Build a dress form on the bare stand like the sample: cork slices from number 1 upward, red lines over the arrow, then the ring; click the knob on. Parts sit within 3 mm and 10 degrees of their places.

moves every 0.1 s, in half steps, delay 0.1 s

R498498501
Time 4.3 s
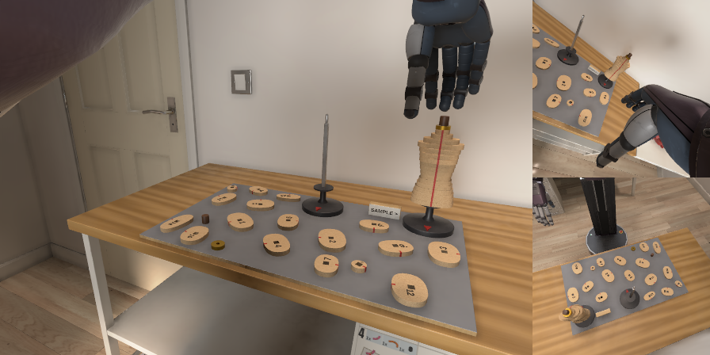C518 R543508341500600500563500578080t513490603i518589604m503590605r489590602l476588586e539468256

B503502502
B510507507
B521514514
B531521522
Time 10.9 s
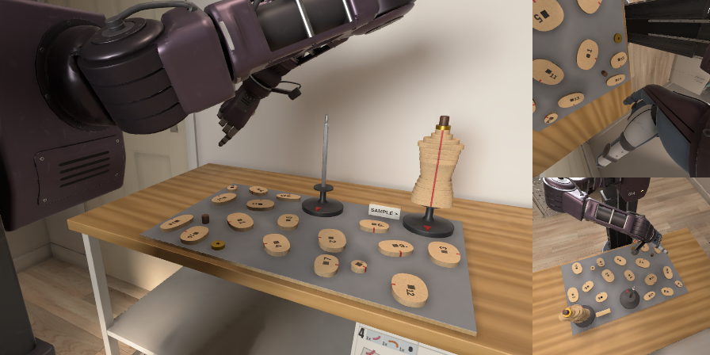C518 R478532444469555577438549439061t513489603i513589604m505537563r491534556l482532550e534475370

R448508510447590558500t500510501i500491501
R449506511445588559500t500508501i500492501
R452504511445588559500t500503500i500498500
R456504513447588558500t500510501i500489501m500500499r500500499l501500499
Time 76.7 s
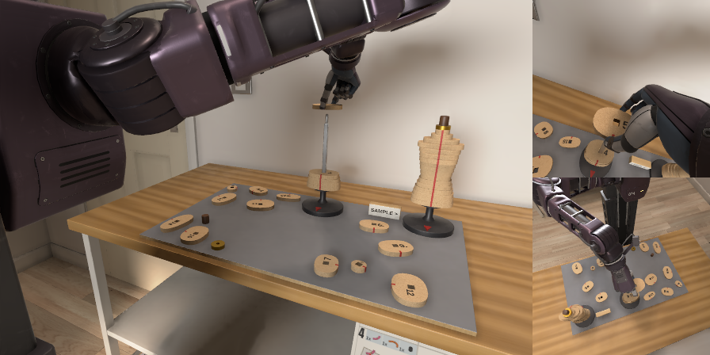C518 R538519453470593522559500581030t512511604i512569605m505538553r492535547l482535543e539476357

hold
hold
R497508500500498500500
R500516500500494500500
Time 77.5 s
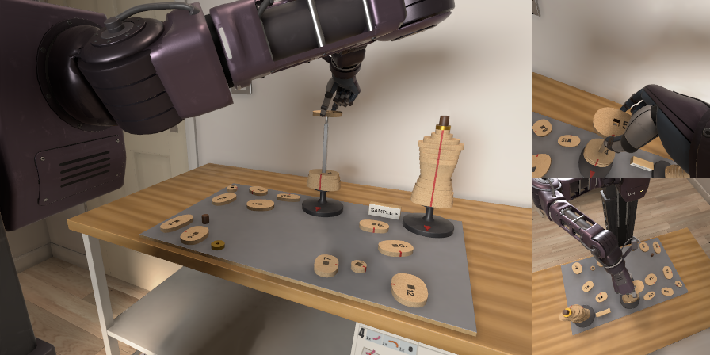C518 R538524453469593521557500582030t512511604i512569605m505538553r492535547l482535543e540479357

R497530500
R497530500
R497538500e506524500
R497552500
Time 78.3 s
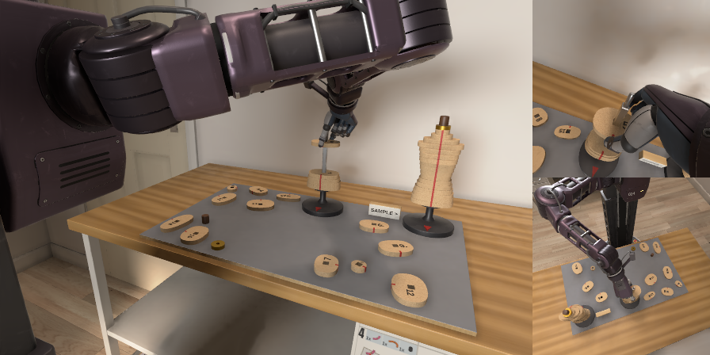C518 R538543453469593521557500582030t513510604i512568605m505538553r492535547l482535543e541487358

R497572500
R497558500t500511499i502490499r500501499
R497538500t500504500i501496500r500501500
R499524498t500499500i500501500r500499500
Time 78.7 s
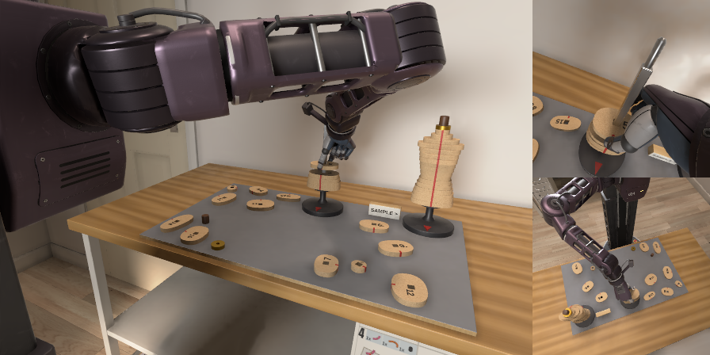C518 R538557453469593521557500582030t512510604i513568605m505538553r492536547l482535542e542493361

R497512500t500497500i499503500r500499500
Rt500495500i499505500
Rt500491500i500509500m500499504r500499503l500499503
Rt500494500i500506500m500500505
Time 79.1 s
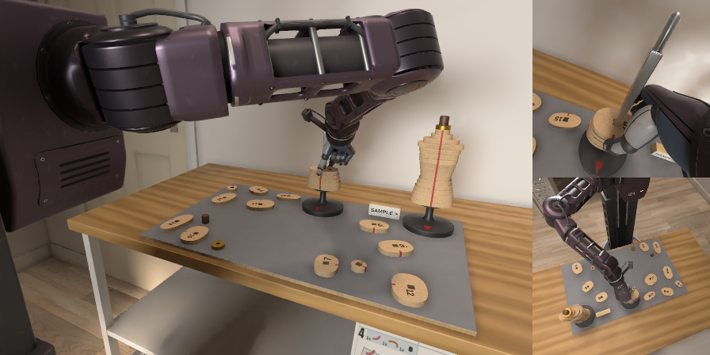C518 R538559453469593521557500582037t512506604i512573605m505538553r492535547l482535543e542495361

Ri501503500m500500505r500499506l500498505
R503494495m500500505l500499502
R512488490m500499504l500500501
R530480477500498500500m500499503r499500502l501500503
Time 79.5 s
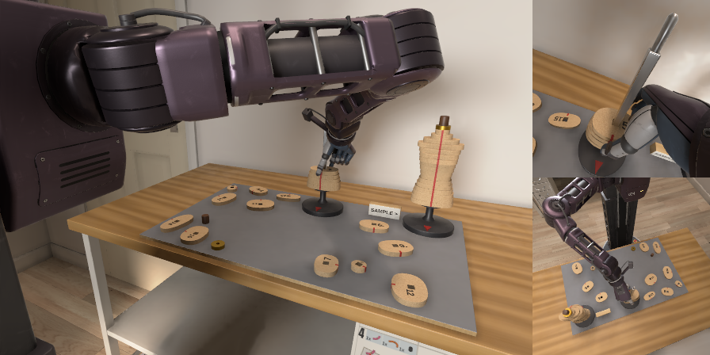C518 R539558452469593521557500582044t512501604i513578605m505537561r492534553l482533547e542495360

R551472458500496500500
R564478436500492500500t500502500i500497500m500500501
R565494419500488500500t500507501i500493501m500500499l500499500
R559514411500484500500t500502500i500498500m500500501l500500501
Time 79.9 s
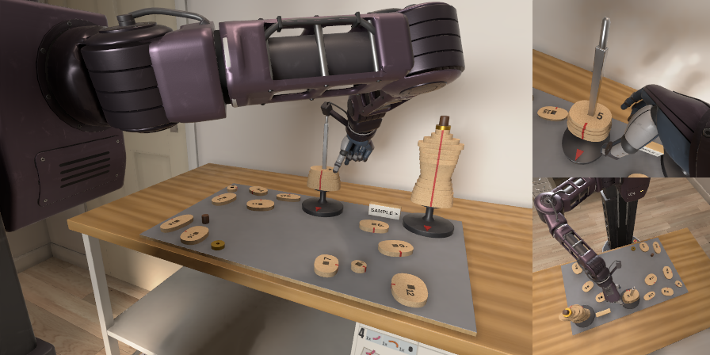C518 R548555444468593520554500584041t512502604i513576605m505536562r491534555l482533550e544494353

R552528407499482498500t500506500i500494500m500500499l500500499
R546538409499482498500t500499500i500500499m500500501l500500501
R545544410499482498500t500506500i500494500m500500499r500500499l500500499
R542546426500482500500t501498500i500503500m500500501r500500501l500500501
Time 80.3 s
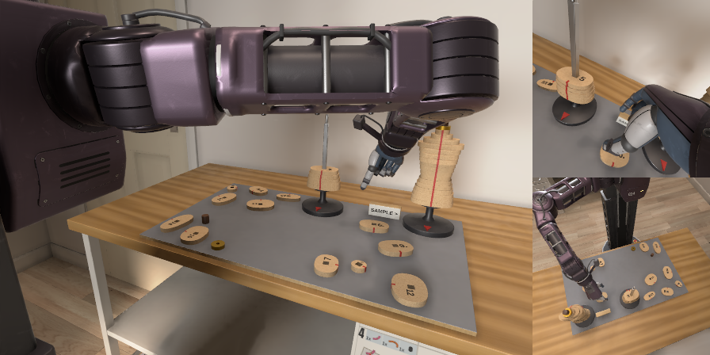C518 R559561426467593516544500590035t512506605i513571605m505536562r491534555l482533550e545500338

R538546449500484500500t500498500
R528540477500488500500
R515536496
R503524503
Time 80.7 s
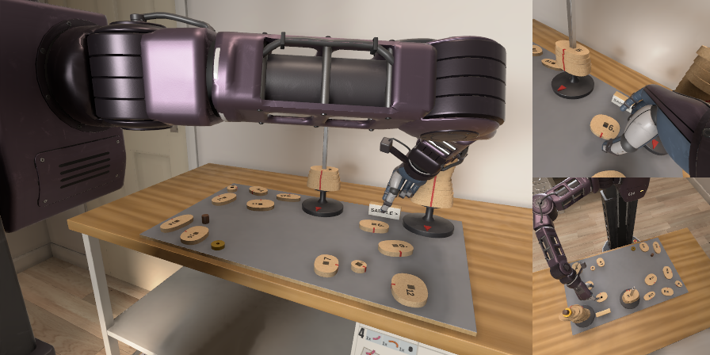C518 R566569417465593513536500593037t512505605i513573605m505536563r491534556l482533550e545505334

R497512503
hold
hold
hold
R487510503
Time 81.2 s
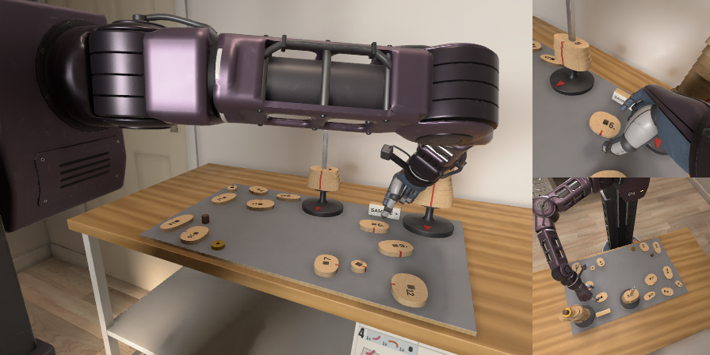C518 R566572418465593513535500594038t512505605i513574605m505536563r491534556l482533550e545506336

R478526511
R479546525500502500500e500514534
R488556536t500503500i500495500e497520549
R496552529500502500500
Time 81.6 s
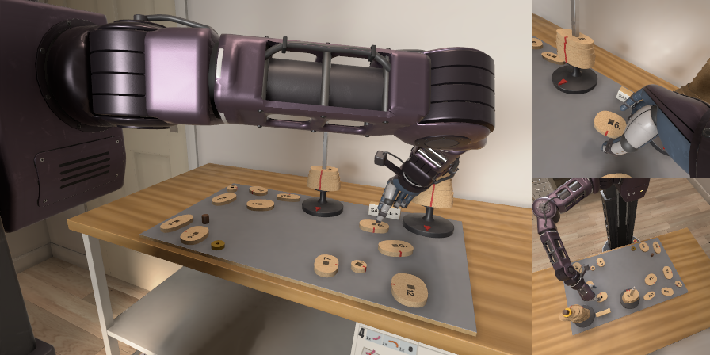C518 R563576420465593513536500593038t512505605i513574605m505536563r491534556l482533550e545507338

R499540514i500495500
R500520503t500502500i500495500
Rt500502500i500495500
Rt500503500i500495500
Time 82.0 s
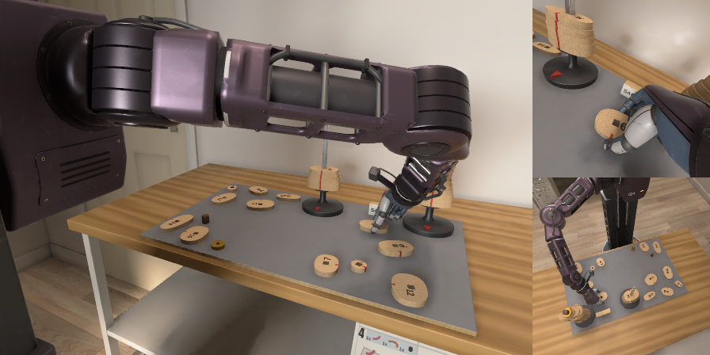C518 R563584424465593513536500593032t512507605i513568605m505536563r491534556l482533550e544511345

Rt500499500i500498500
Rt500504499i500495499m500500499r500500499l501500499
R497490500t501509499i501491498m500500498r500500498l501500498
R494476500t501514499i501487498m500500497r500500497
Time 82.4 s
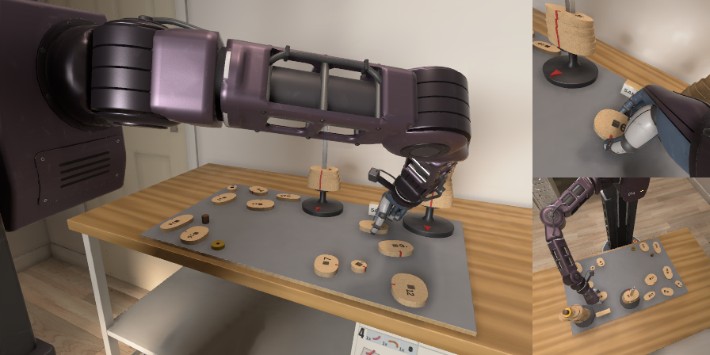C518 R563584424465593513537500593030t512508605i513564605m505536562r491534555l482533550e544511345

R484452500m500500497l501500498
R469426500500500503500t501515499i502486498m500500497r500500498l501500498
R455402506501500504500m500500497r500500498
R449390511502500506500r500500498l500500498
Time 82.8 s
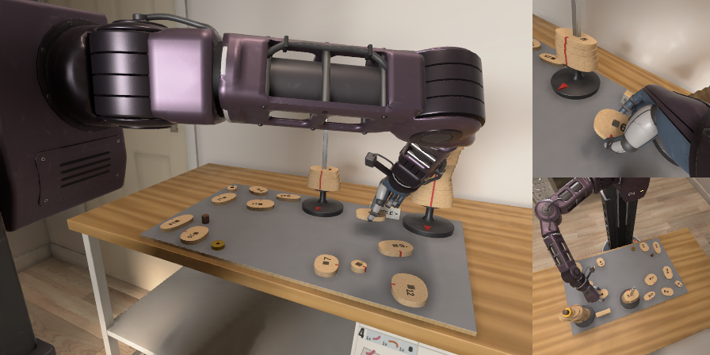C518 R560574424464592514537500593028t513509605i513563605m505536558r491533553l483533547e545507341

R451384520502500506500i501486497m500500497r500500498l500500498
R458378528502500506500e498460488
R463376534501500504500m500500498r500500498l500500498e498456504
R468378537501502504500
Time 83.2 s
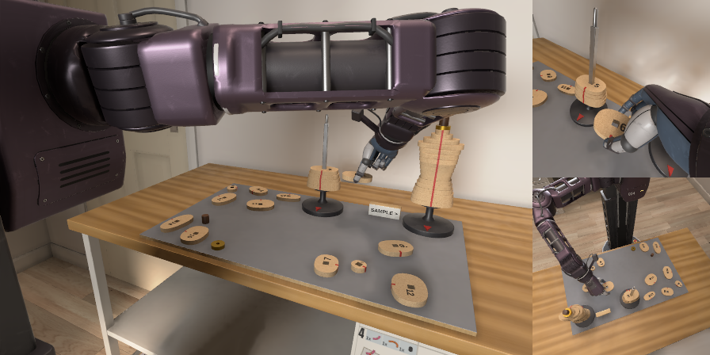C518 R551549429461591516537500593028t513509605i513563605m505536555r492533550l482533545e545496337

R468378540501504504500t501515498m500501498r500501498l500501498
R467378541501506502500
R462384548500508500500
R458396562497510497500
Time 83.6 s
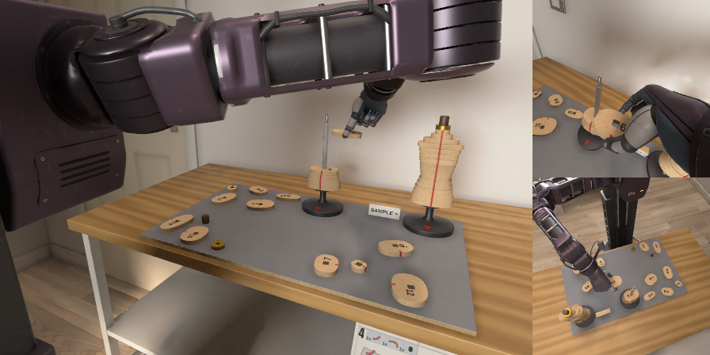C518 R546529436460590517540500592029t513509605i513563605m505537553r492534548l482534543e544491339

R458424572496512495500r500501499l500501500e483444567
R465462574496512493500e480450572
R476494562498510491500
R485510544499506493500
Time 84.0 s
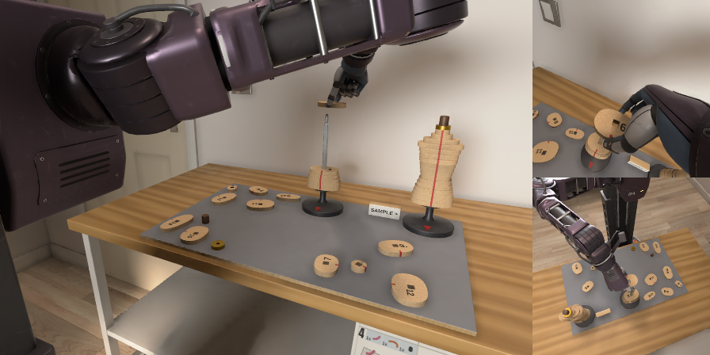C518 R539517449465592518547501588029t513509605i513563605m505537553r492535548l482535543e541480351

R492512522499504496500
R496508508
hold
hold
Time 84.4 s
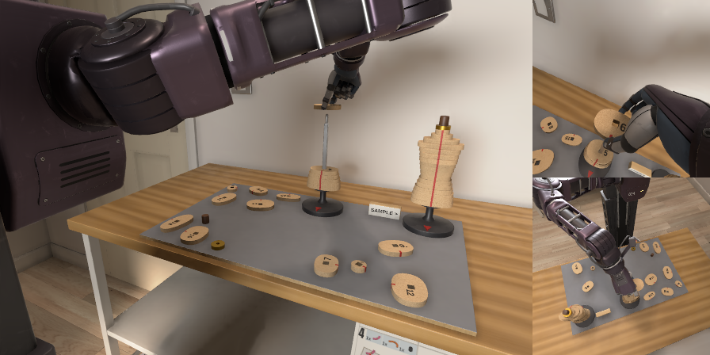C518 R538519453467593518549500587029t513509605i513563605m505537553r492535547l482535543e540479357

R496498498
R496500498
R497506500500502500500
R499514498500504500500
R497522500
R496526498
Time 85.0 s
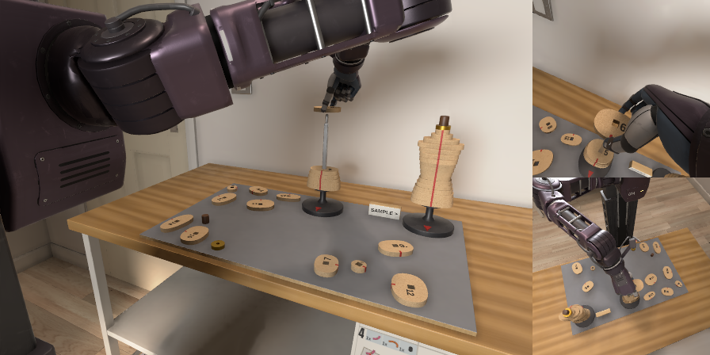C518 R538521453468593518550500587029t513509605i513563605m505537553r492535547l482535543e540479357

R497528500
R499528498
R497528500
R496528498
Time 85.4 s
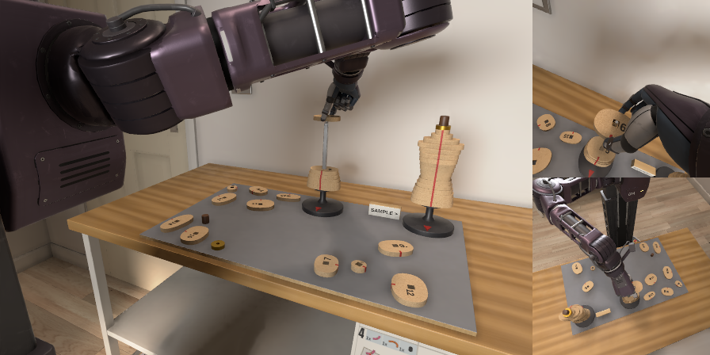C518 R538526453468593519550500587029t513509605i513563605m505537553r492535547l482535543e540481357

R496536498
R497546500
R499564498
R497576500
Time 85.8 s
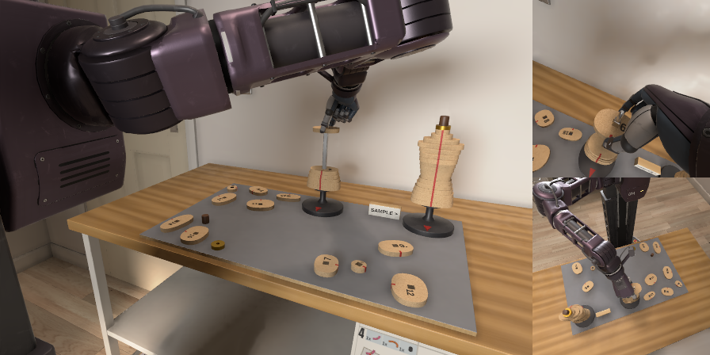C518 R538534453468593519550500587029t513509605i513563605m505537553r492535547l482535543e541484358

R497582500
R497578500
R499566498
R497552497t500511499i501489498r500501500
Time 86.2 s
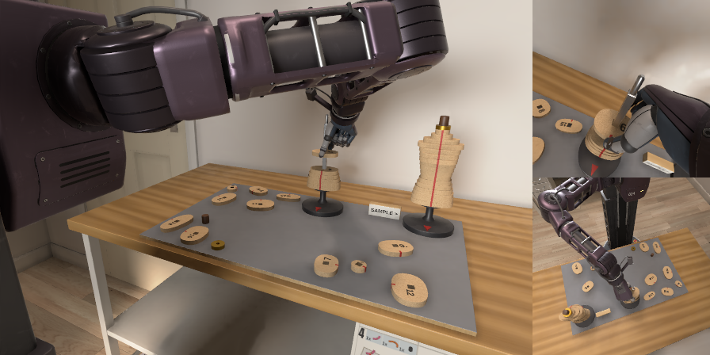C518 R538549453467593518550500587029t513509605i513563605m505537553r492535547l482535543e542490360

R496536498t500504500i500496500
R497522500t500499500i500501500r500499500
R497510500t500497500i500503500r500499500
Rt500495500i500505500
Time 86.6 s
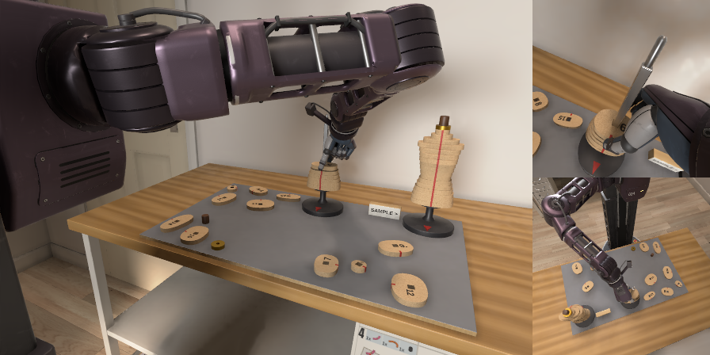C518 R538556453468593519550500587032t513507605i513565605m505537553r492535548l482535543e542494361

Rt500491500i500512500m500499504r500499503l500500501
Rt500496500i500509500m500500505l501498505
Rt500499500m500500505r500501504l500499503
R502494496t500502500m500500505r500500504
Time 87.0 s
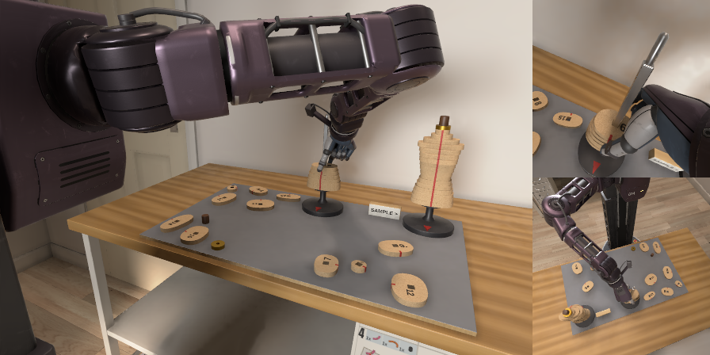C518 R538556453468593519550500587042t513501605i513575606m505537557r492534550l482534546e542494361

R511488491m500500504l500500501
R521478482500494500500m500500503r500499503
R531468471500484497500
R530464464499474496500l500500501
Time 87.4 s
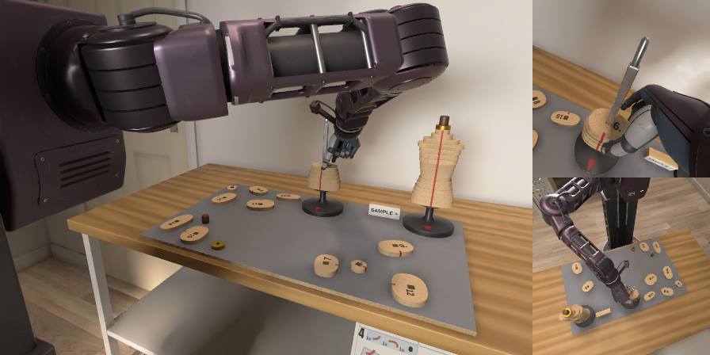C518 R541554451467593518548500588041t513502605i513576605m505537562r492533554l482533547e542494359

R521470459498464494500l500500501
R507480452498454494500i500499500l501499502
R496492446499446496500t500506500i500494500m500500499l501500501
R487502438499442496500t500501500i500499500m500500501l500500501
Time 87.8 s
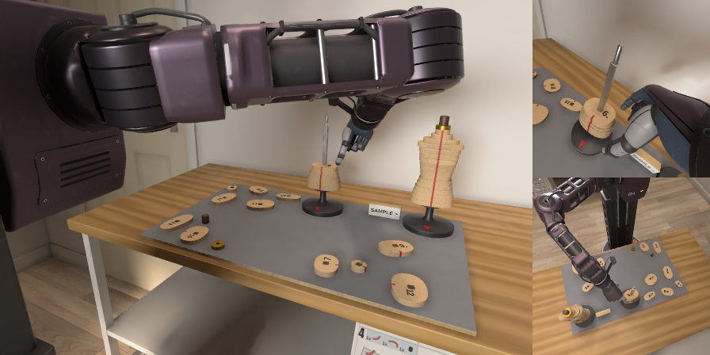C518 R545549443467594509525500597041t513503605i513575605m505537562r492533555l482533549e544495352

R480512430499436496500t500506500i500494500m500500499
R475520424500432497500t500501500i500500499m500500501l500500501
R471528419499428498500t500503500i500495500m500499500
R469532419500428500500t500499500i500502500m500500501e503514485
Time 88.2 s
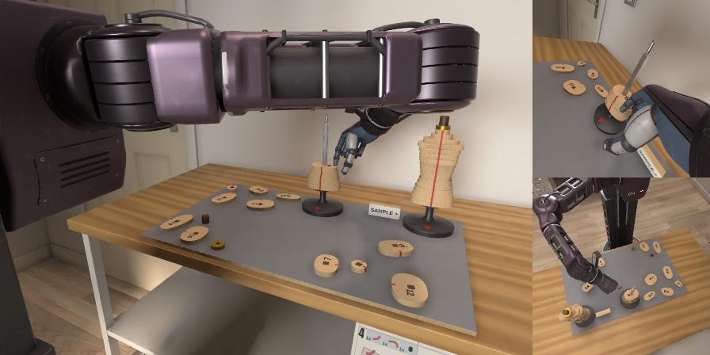C518 R541552427469595493478500597033t513507605i513570605m505537562r492533555l482533550e545501345

R467534421498426501500
R468536422497426503500
R470538421497424503500
R471540422495424504500
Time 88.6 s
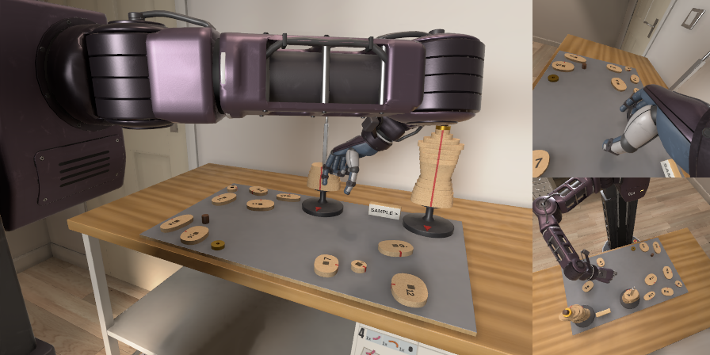C518 R536558413474595481440500580035t513507605i513572605m505537563r492533555l482533550e545503343

R471542419494424502500e499506508
R475542424491432502500e500492516
R479540431493442501500e500482516
R485536448494460502500e500484513
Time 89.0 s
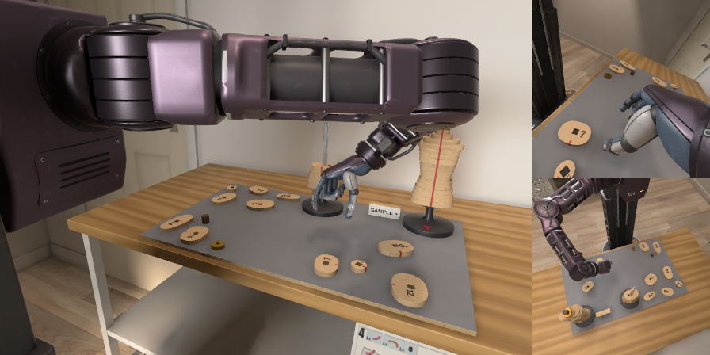C518 R532566398484594468410500544035t513507605i513572605m505537563r492533555l482533550e545504344

R489530465496476501500
R495520481
R498510491
hold
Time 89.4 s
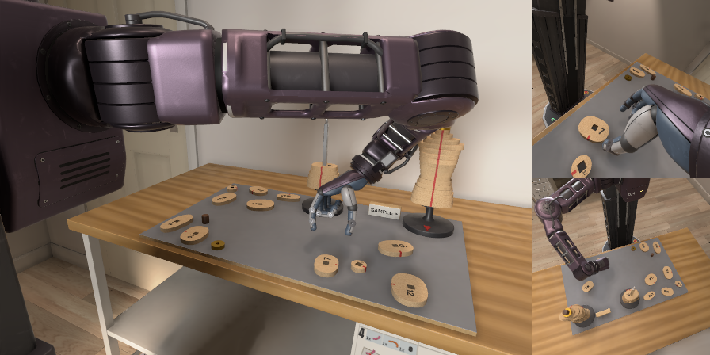C518 R531571392488593464405500531035t513507605i513572605m505537563r492533555l482533550e545503346

hold
R497498500
hold
R496500498
R495506494
R489520478
R483536464502500499500
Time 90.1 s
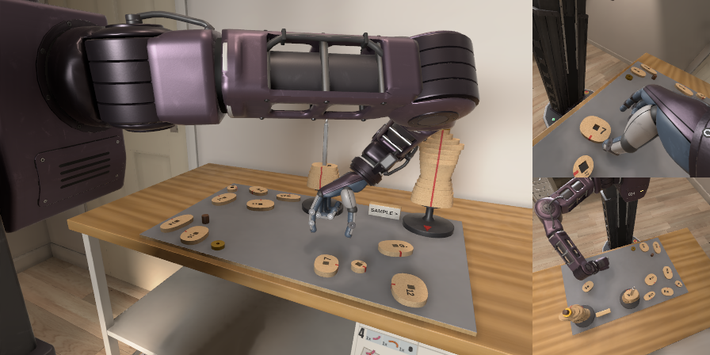C518 R530572391488593464405500531035t513507605i513572605m505537563r492533555l482533550e545503345

R485550463
R488554473t500504500i500495500
R494544487
R496530495t500504500i500495500
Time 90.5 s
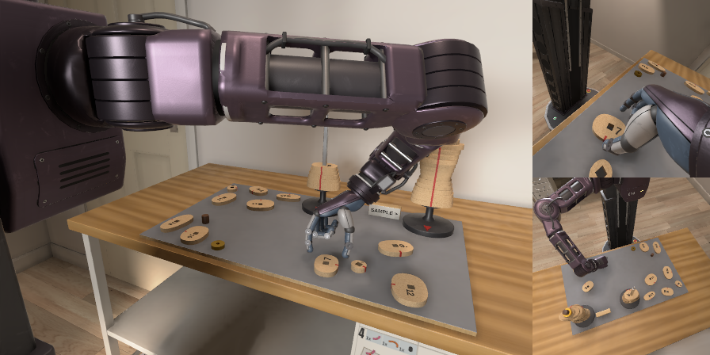C518 R528581385489593465405500531032t513508605i513569605m505537563r492533555l482533550e545506342

R497514500t500504500i500495500
Ri500495500
Rt500499500i500495500
Rt500504499m500500499
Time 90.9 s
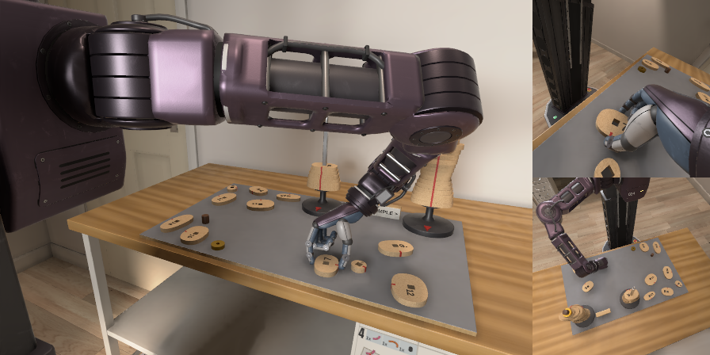C518 R528584385489593465405500531027t513511605i513565605m505537563r492533555l482533550e545507343

Rt501510499i501492499m500500497r500501498l500500498
R498490501t501516498i501488498r500500497
R497476503500502500500m500500497l501500498
R499450514500512500500t500515498i501485497m500500497r500500498l501500498
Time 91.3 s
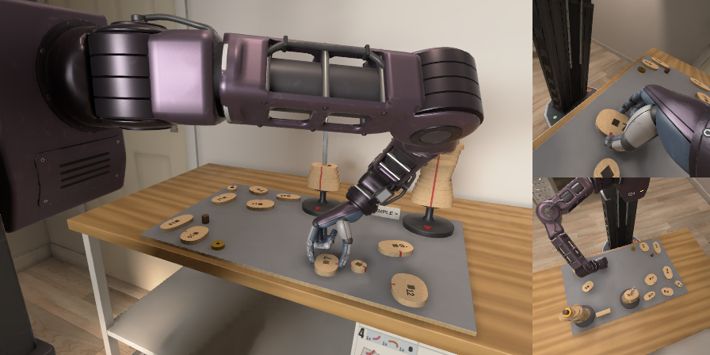C518 R528583385489593465405500531025t513512605i513564605m505537560r492534553l482533548e545507343

R501422533502526499500i502485497r500500498e503468479
R504402554502540499500m500500497r500500498l500500498
R505396569502548499500r500500498l500500498
R506396573500554500500
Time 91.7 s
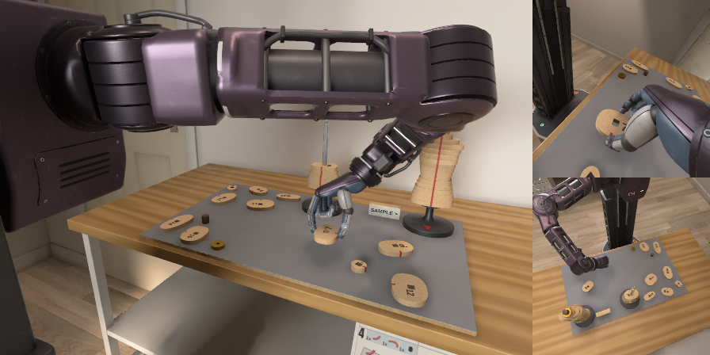C518 R528569392483593468412500548025t512512605i513564605m505537556r492533551l483533546e545502339

R509398576500556500500m500500498r500500498l500500498
R509398579500558500500
R509402579502558499500
R510402580502558499500t502515497m500501498r499501499l500501499e498466510
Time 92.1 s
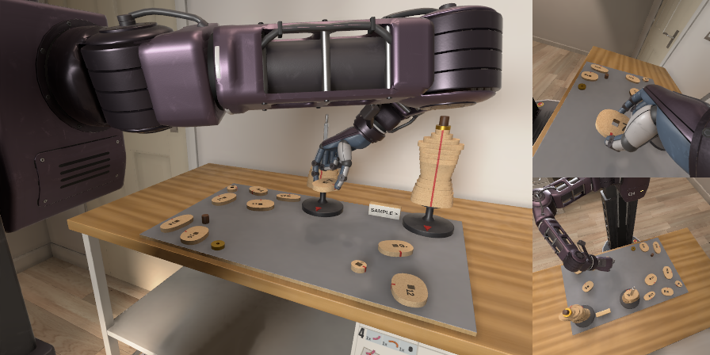C518 R530547409472593478440501580025t512512605i513564605m505537554r492533549l482533544e545496338

R510404580500558500500e496462514
R510406580501558502500e495458522
R510412583501560502500e493460526
R511418585500562500500t501515498r500501499l500501499e492460531
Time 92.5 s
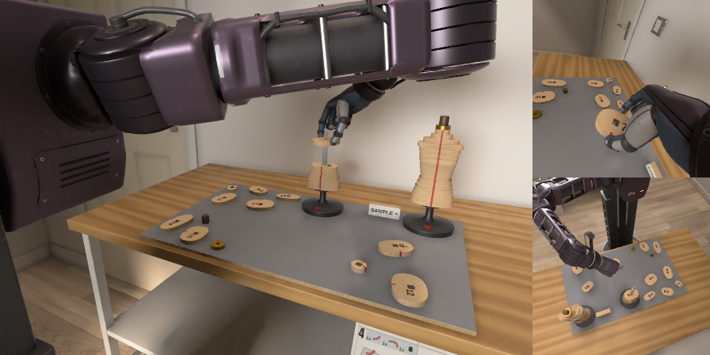C518 R532531423466593489469500595026t513512604i513564605m505538553r491534548l482534543e544490341

R512426586500562500500e488458536
R514438588500564500500e486458543
R514458588501564502500e482454547
R513480578501558502500e482462544
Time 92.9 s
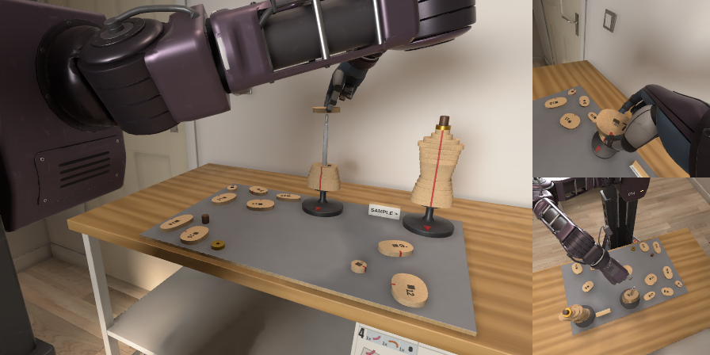C518 R536517442464593505515501599026t513512604i513564605m505538552r492535547l482535543e541480351

R510500562502550499500e485476538
R506514542502536499500e492492528
R503518526502524499500e497502518
R502512514500514500500e499504511
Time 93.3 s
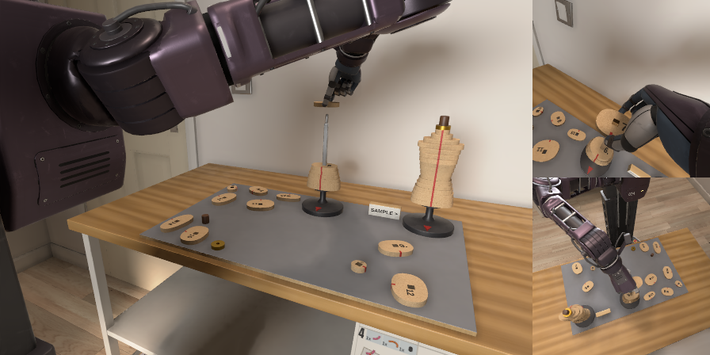C518 R537517452466593514539500592026t513512604i513564605m505538552r492535547l482535543e539477356

R500506506e501506504
hold
hold
hold
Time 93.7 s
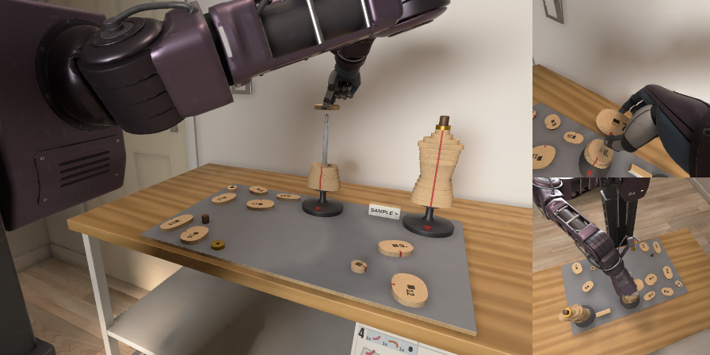C518 R538519453466593516543500590026t513512604i513564605m505538552r492535547l482535543e539477358

R497506497502502499500
R497514497502504499500
R499524496500504500500
R499530498
R499534498
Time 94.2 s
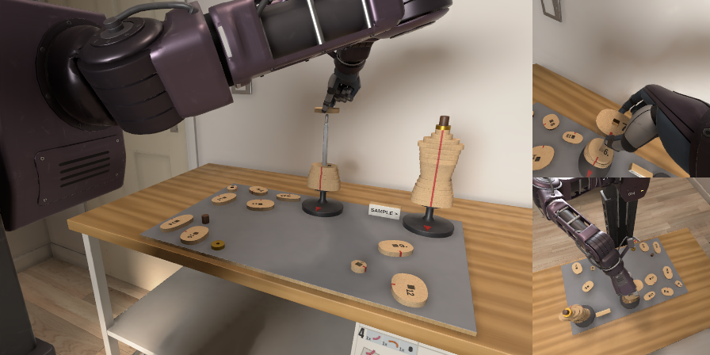C518 R538521453467593517545500589026t513512604i513564605m505538552r492535547l482535543e539478357

R497532500
R496532498e506520500
R496534498e507526502
R497548500e505524503
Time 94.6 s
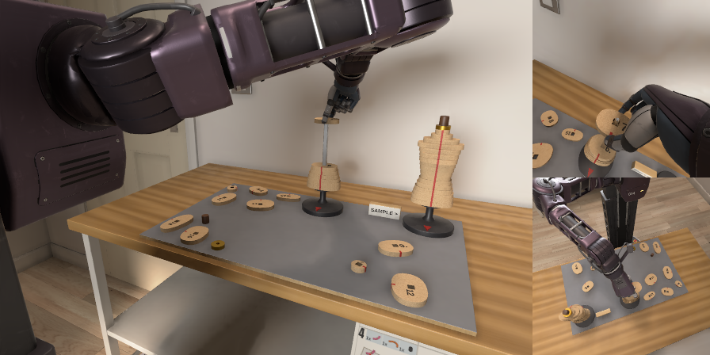C518 R538528453467593517545500589026t513512604i513564605m505538552r492535547l482535543e540481358

R497562500e505528503
R497578500e504528507
R497584497
R499576498
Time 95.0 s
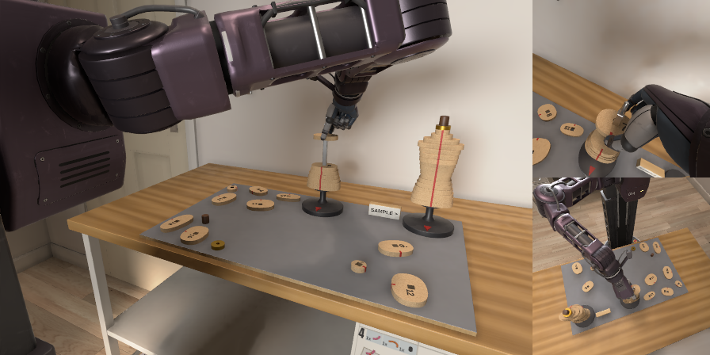C518 R538539453467593517545500589026t513512604i513564605m505538552r492535547l482535543e541486358

R497564500t501511499i501489498r500501500e504536505
R497544500t500504500i500496500e504534505
R499530498t500499500i500501500r500499500e503524500
R499512498t500497500i500503500r500499500e501510502
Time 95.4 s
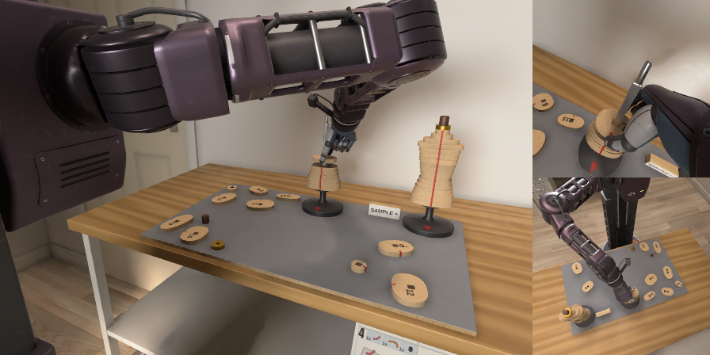C518 R538553453467593517545500589027t513511605i513564606m505538552r492536547l482535542e542493360

Rt500495500i500505500
Rt500491500i500510500m500499504r500500502l500499503
Rt500495500i500508500m500498506r500499505
Ri500504500m500499507r500499504l500498505
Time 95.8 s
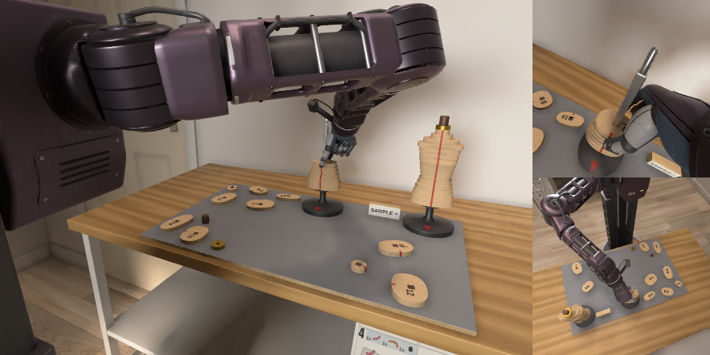C518 R538554453467593517545500589035t513506605i513570606m505538553r492535547l482535543e542493360

R503494495m500500505l500499502
R512484487m500500504r500501503l500500501
R519470466500506500500t500501500m500500502r500500504l501500501
R515456437499516498500l500500502
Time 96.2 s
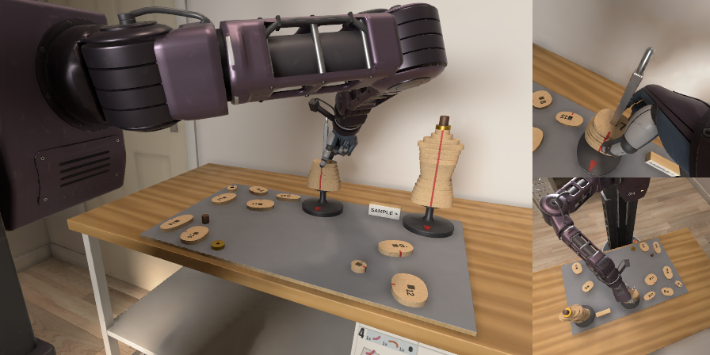C518 R539553452467593517545500589039t513504605i513574606m505536561r492534552l481533547e542493359

R490458422499522498500l500500501
R455472428499524498500l500500501
R424494457500522500500l501500502e505510462
R404514489500522500500e501512507
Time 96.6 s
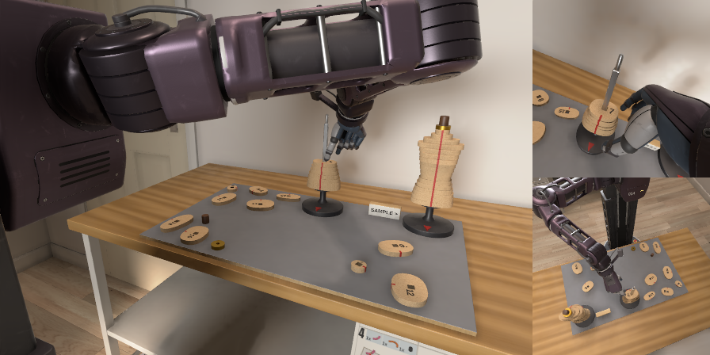C518 R539546440470593520556500583038t513505605i513574606m505536562r492534555l482533548e544491346

R398532525500520500500m500500501e495508559
R401542560500518500500
R410548586500516500500
R422550603500516500500
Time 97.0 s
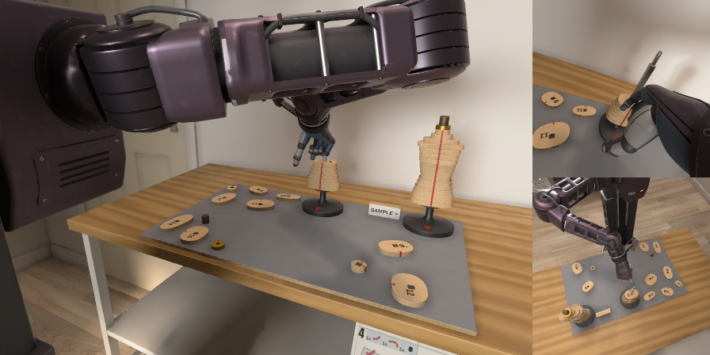C518 R521551442473593524566500575038t513505605i513574606m505536563r492534555l482533550e543493354

R430550609501516502500e444526639
R435554612501518502500e433532632
R441552604501516502500e429536615
R447552592502514499500
